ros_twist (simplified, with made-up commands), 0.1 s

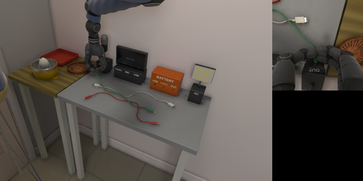R 697 229 839, 2 1 -100, -35 94 0, 0, tips 0 -14 158, 15 6 161, -15 10 160. Base. Camera 79 -598 1415, 64 52 -57, 67 -74 8

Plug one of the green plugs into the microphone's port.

twist: {linear: {x: 0.017, y: 0.005, z: 0.001}, angular: {x: 0.00, y: 0.00, z: 0.00}}
gripper: {position: 0.001}
thumb: {thumb_x: 0.000, thumb_y: 0.000, thumb_z: 0.000}
index: {index_x: 0.000, index_y: 0.000, index_z: 0.000}
middle: {middle_x: 0.000, middle_y: 0.000, middle_z: 0.000}
cmd_vel: {linear: {x: 0.000, y: 0.000}, angular: {z: 0.00}}
